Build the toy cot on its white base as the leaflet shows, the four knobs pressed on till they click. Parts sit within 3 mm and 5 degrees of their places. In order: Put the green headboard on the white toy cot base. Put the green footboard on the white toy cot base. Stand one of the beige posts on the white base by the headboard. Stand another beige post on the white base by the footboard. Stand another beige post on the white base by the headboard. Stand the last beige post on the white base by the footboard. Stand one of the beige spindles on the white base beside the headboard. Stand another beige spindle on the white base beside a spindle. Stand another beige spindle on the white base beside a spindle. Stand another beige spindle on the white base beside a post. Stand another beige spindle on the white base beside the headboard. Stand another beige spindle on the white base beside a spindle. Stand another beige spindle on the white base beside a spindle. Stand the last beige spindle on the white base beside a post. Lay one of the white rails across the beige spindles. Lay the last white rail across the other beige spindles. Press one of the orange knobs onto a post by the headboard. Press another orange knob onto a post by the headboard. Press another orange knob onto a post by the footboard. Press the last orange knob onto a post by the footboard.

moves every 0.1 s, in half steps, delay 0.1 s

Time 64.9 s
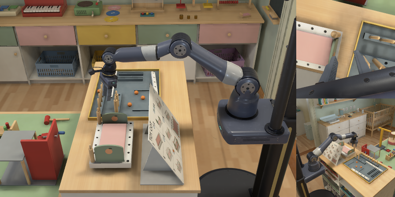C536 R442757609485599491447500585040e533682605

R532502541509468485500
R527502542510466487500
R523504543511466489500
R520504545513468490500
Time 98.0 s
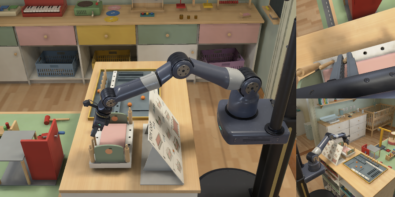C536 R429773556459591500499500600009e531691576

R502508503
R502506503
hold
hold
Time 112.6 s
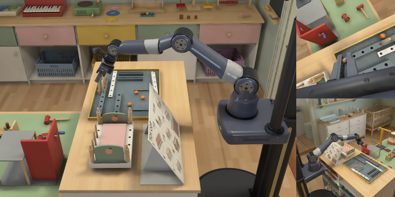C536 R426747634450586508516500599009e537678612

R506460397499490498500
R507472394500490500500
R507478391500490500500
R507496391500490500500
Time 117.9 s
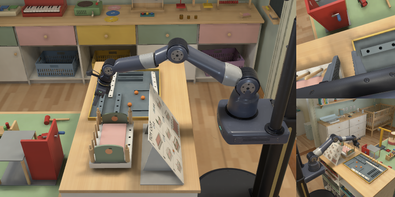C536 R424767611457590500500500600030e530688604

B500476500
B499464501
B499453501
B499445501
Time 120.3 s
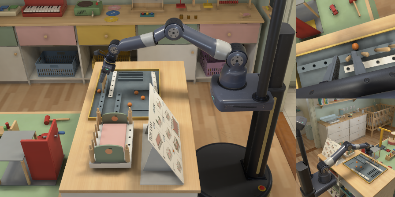C536 R425773675458591500500500600030e529690668

R502532503
R502514503
hold
R503498500
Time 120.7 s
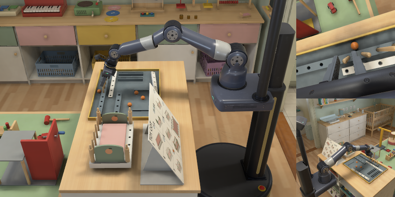C536 R425779676458591500500500600030e528693668

hold
R503498500500500500470
hold
hold
hold
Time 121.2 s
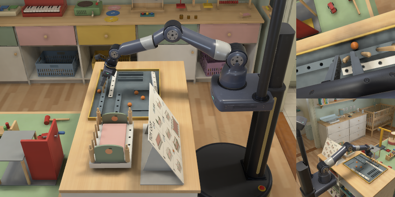C536 R425779676458591500500500600019e528693668

hold
hold
R500492500
R500460500
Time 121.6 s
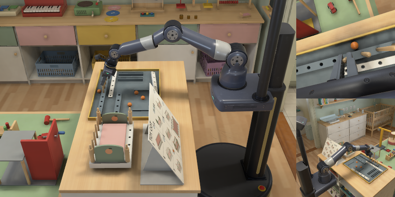C536 R425779676458591500500500600009e528693668

R505428494500498500500
R515422461500488500500
R527440424500478500500
R531452403500472500500
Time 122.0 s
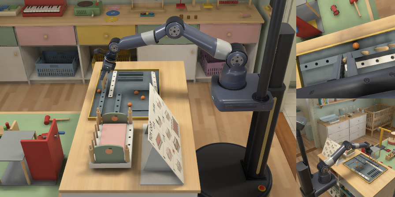C536 R426767672458591499497500600009e531686667

R534458396500468500500
R537466394499466498500
R537468394497468500500
R535470392500468500500
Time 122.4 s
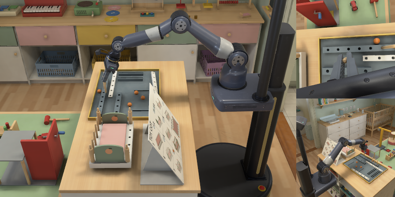C536 R433759650459591490474499597009e537676659

R537472394500468500500
R538476392499466498500
R538476392497466500500
R537478391500468500500
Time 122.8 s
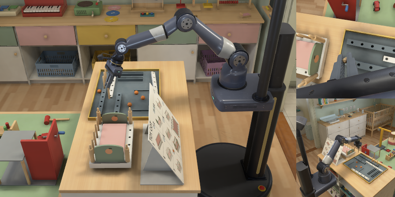C536 R441753627463591480452500588009e542670650

R537480391500468500500
R539482390500466500500
R539486394497466500500
R539488394497466500500
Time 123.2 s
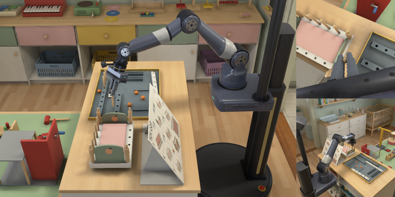C536 R449749602469591472432499573009e545669641

R539490394500468500500
R540494391500468500500
R539500394500468500500
R538506392497466500500
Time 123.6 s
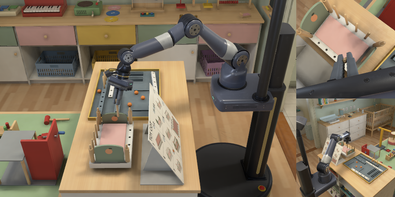C536 R457747579477591465416500554009e546671632

R539512394497466500500
R538524398500468500500
R537538404500470500500
R529558420498476501500
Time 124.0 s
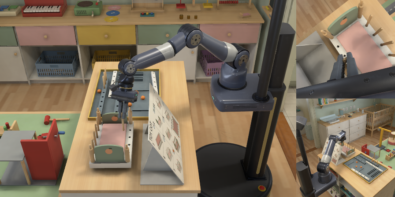C536 R466751555487591460405500531009e545680621

R523570442498482501500
R513562467497488500500
R505542491
R503522500
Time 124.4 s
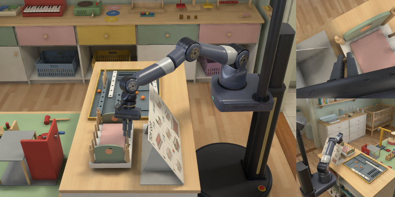C536 R470764542493591458401500517009e543692613

hold
hold
hold
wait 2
R502498506
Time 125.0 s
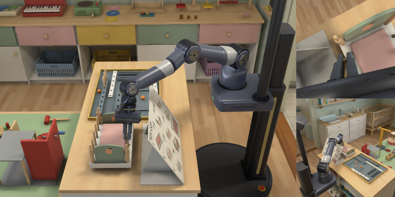C536 R470768541493590458401500517009e542693613

hold
hold
hold
R501498502
R502502499
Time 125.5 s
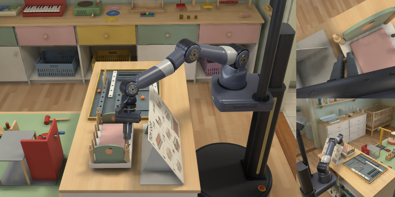C536 R470768542493590458401501517009e542693613

R502506499
R503508500
R501508502
R501508502
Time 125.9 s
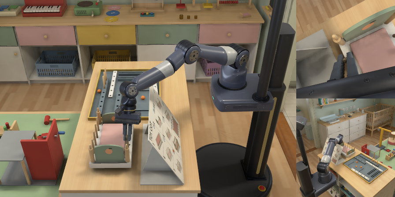C536 R470769541493590458401501517009e542694613

R501508502
R502510503
R502510503
R501508502
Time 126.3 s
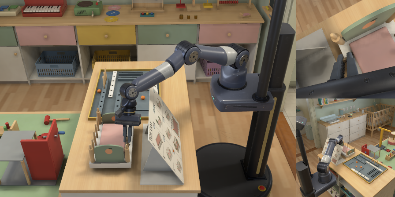C536 R470772541493590458401501517009e542695612

R501508502
R501510502
R502508503
hold
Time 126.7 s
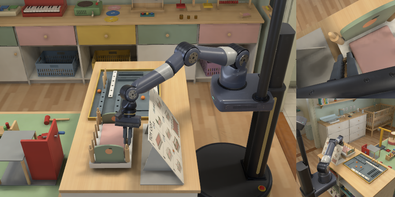C536 R470774541493590458401501517009e541696612

hold
R501498502501500502521
hold
R503496500500500500500
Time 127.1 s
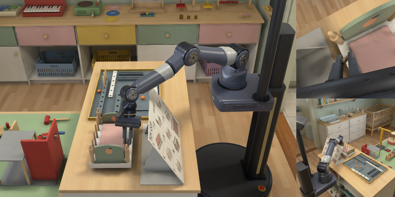C536 R470775541493590458401500517018e542696612

hold
R501492502
R502464503
R502434509500502500500
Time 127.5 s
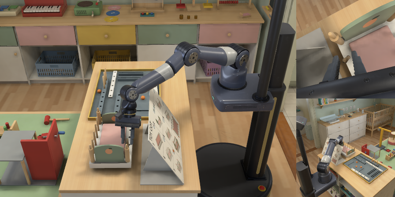C536 R470774541493590458401500517030e542696612

R492430539500510500500
R479446571502520499500
R472466595502526499500
R471478603503528500500
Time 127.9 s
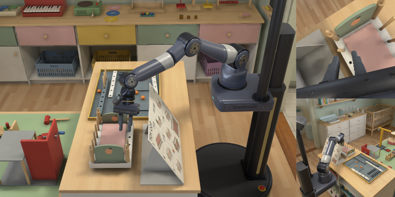C536 R467761551489591459404501527030e543687617

R469486607503528500500
R469490607502528499500
R469494607502530499500
R471496606503530500500
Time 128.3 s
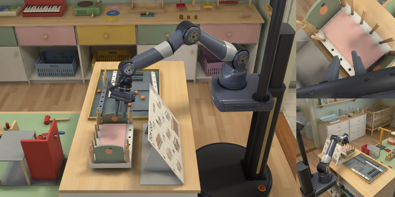C536 R460758574481591464412500547030e544677628

R470498609503528500500
R470498609502530499500
R471498606502530499500
R471500606502528499500
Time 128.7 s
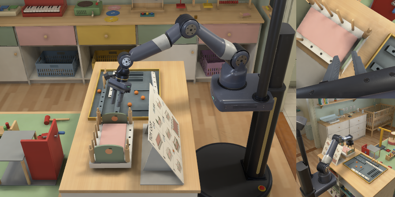C536 R452758597474592470424500565030e543673638

R470500609503528498500
R472500608503530498500
R472502608502530499500
R470504609502530499500
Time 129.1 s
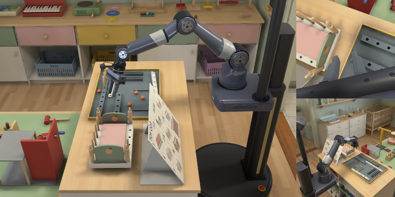C536 R445759620470593477441500580030e541672647

R471506606502528499500
R471506606502528499500
R470506609502530499500
R470506609502530499500
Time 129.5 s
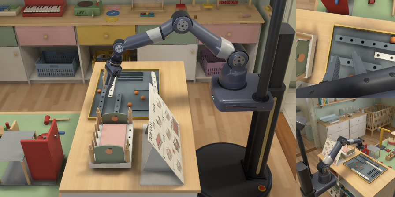C536 R438760643467593485459500591030e538675656

R471508606502530499500
R472508605502530499500
R473512606502528499500
R472514608502528499500
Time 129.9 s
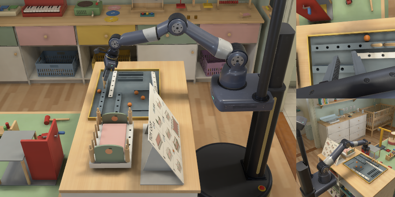C536 R431762666466594493481500598030e533682664

R473522599500528500500
R477530588500524500500
R487544553502514499500
R496554518
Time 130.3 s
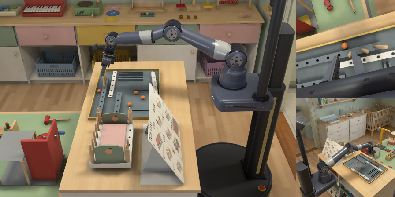C536 R426768687466594500499500600030e528694673

R500552500
R502542499
R502522499
hold
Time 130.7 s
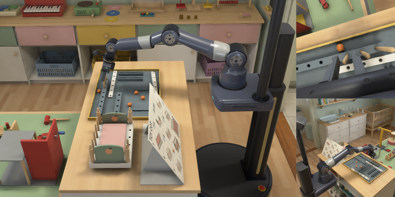C536 R425779687467594500500500600030e526701674

R503498500
hold
R503498500498500501470
hold
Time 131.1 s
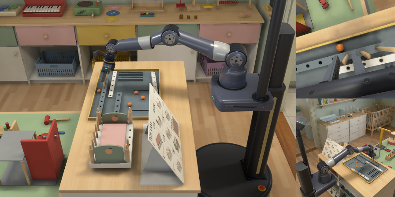C536 R425779687466594500500500600030e526701674

hold
hold
hold
hold
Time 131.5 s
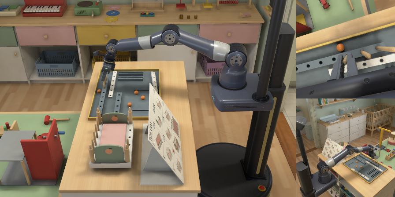C536 R425779687466594500500500600009e526701675

R503492500
R503458500
R504426495
R515422461502488499500
R527438424502474499500
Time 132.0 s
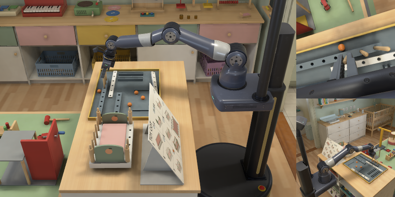C536 R425771687466594500500500600009e527697674

R533452402500468500500
R535460398500466500500
R535466395500464500500
R535468395499464498500
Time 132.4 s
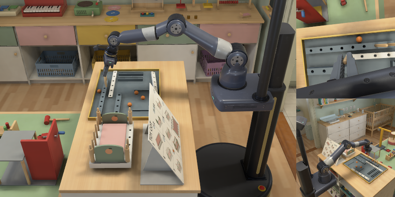C536 R432760668467594493478499598009e533682666

R535470395497464500500
R537472394497464500500
R538474392500464500500
R538478392500462500500
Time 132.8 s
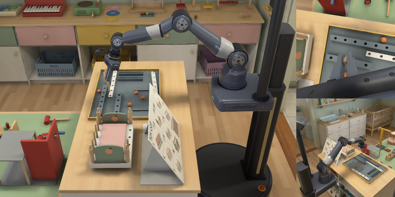C536 R439754645470594484453500588009e538674658

R539480394500462500500
R538480395499464498500
R537482394499464498500
R537486394499464498500
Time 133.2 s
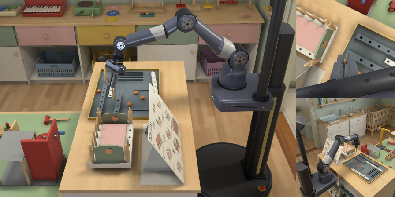C536 R447750621476594477430500571009e542670649

R538488392498462501500
R539490394498462501500
R539494394500464500500
R539500394499464498500
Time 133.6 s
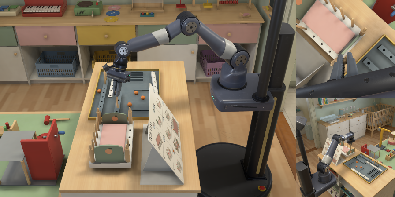C536 R456747597483594470413500549009e544671639

R539506394499464498500
R538512398498464501500
R537524401498464501500
R536538406500466500500
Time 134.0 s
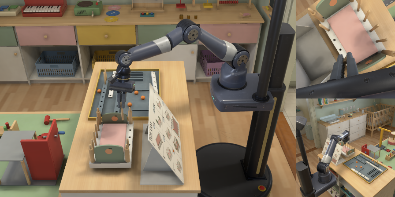C536 R464749573492594467403500523009e544676628

R530558421500472500500
R523570442497480500500
R512562470497490500500
R507544490
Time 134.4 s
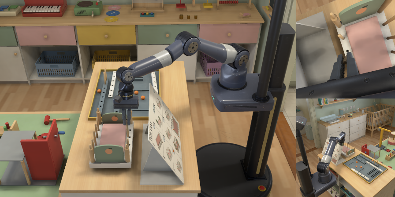C536 R470761556500594466400500502009e542688619

R503522498498498501500
hold
R502498503500500500500
hold
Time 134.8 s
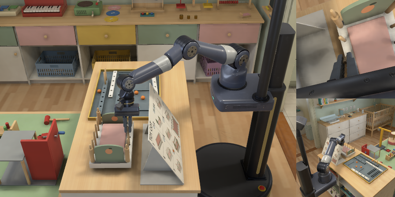C536 R471768554500594465400500500009e541691617

hold
R501502504
R501506504
R501510504
R502508503
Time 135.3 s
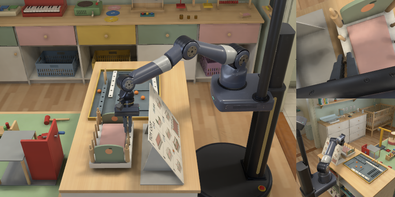C536 R471768555500594466400500500009e541691617

R502508503
R501508502
R501510502
R501510502
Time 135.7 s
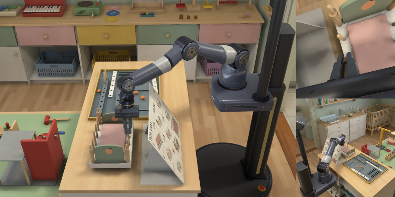C536 R471771555500594466400500500009e540692617

R502510503
R502510503
R501508502
R501508502
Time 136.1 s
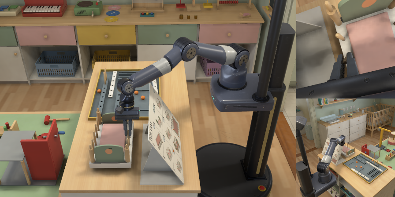C536 R471773555500594465400500500009e540693617

R501506502
hold
hold
R502500503500500500521
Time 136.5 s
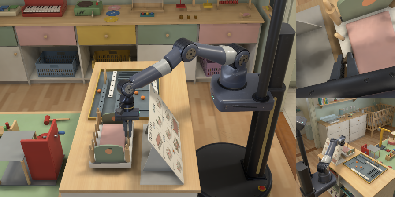C536 R471775555501594466400501500009e540694617

hold
R503498500
hold
R501484502
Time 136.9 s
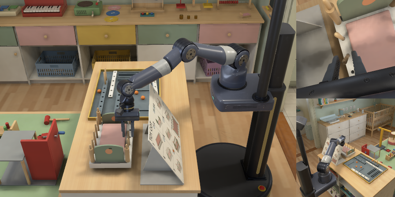C536 R471775555501594466400501500030e540694617

R502452503
R498428517500504503500
R488434547498514501500
R479454577499524498500
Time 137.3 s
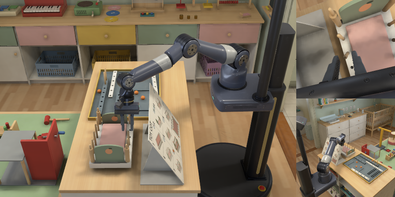C536 R470765557499594465400500502030e541689618

R472470598499530498500
R470482602498532501500
R469488604498534501500
R469490604498532501500
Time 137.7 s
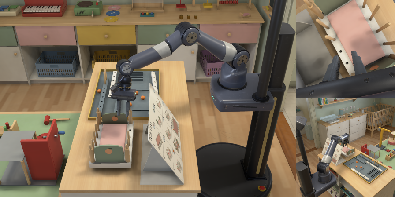C536 R463759577491593465403500525030e542678629

R469494604498532501500
R469496607500534500500
R471496606500534500500
R471498606498532501500
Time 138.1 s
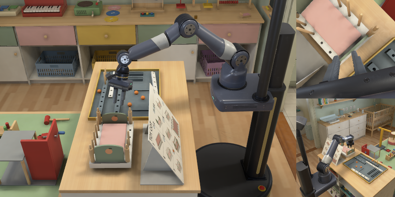C536 R456758600483593468412500548030e542673639

R469498604498532501500
R469498604500532503500
R469500607500534503500
R471502606498532501500
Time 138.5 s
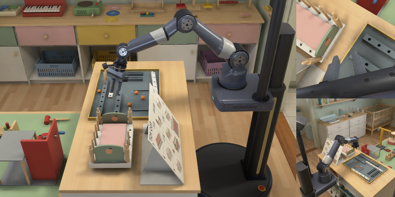C536 R448759623474592472427500568030e541671649

R469504604500532500500
R469504604501532502500
R471504606500534503500
R472506608500534503500
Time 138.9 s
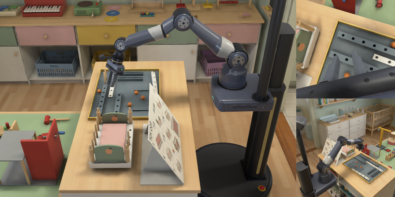C536 R441760645467592478445500584030e539673658

R471506606500534503500
R469506604500532503500
R470508609501532502500
R471510606501532502500
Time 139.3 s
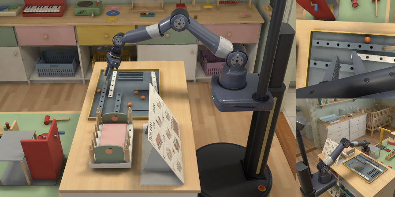C536 R434761668462591487468500595030e536677667

R472512605500534503500
R472516602500532503500
R474522598501530502500
R478534580501526502500
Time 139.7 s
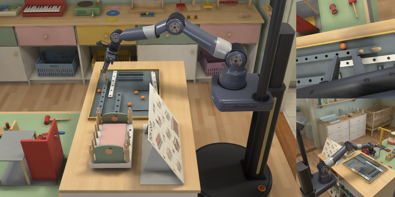C536 R427765691459591496492500600030e532686676

R489548541
R499556511
R503550500
R502536499
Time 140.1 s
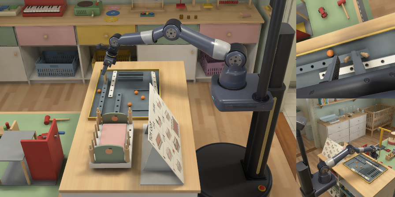C536 R425776699458591500500500600030e529696680

R502514499
hold
hold
hold
